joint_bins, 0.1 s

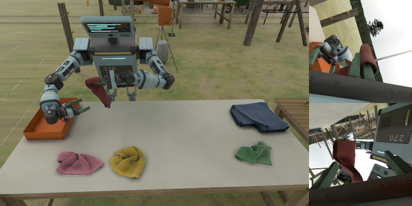R joints 95 33 -80 51 -17 109 -104, 509 -181 168, -60 80 0, -80 -60 -1, 110. L joints 93 28 -62 106 -98 20 53, 535 -77 346, 29 -96 3, -48 -13 87, 5. Torso joints 410. Base. Camera 1580 203 931, -81 6 -58, 7 100 1

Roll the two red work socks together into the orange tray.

128 128 128 128 128 128 128 255 139 130 115 133 130 119 134 4 128 128 128 128
